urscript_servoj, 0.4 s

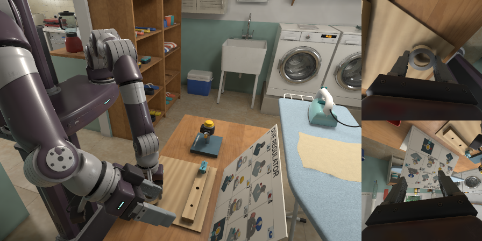R joints 30 14 52 75 74 44 -135, 539 -297 1071, 60 42 -68, -67 73 -15, 76. L joints -40 63 16 73 0 28 151, 411 -111 839, -1 0 -100, -93 -37 1, 58. Torso joints 798. Base. Camera 670 -562 1453, -27 81 -52, 95 32 1
servoj([0.5253, 0.2385, 0.8989, 1.3108, 1.2837, 0.7592, -2.3584]) # right
rq_move(50) # right
servoj([-0.7055, 1.1034, 0.2855, 1.2722, 0.0087, 0.4820, 2.6441]) # left
rq_move(98) # left
set_torso([0.798])
set_base([0.000, 0.000, 0.0000])

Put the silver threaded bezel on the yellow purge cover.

servoj([-0.5090, 0.8577, 0.3358, 1.4885, 0.0113, 0.4601, 2.7151]) # left
rq_move(124) # left
set_base([0.000, 0.000, 0.0001])
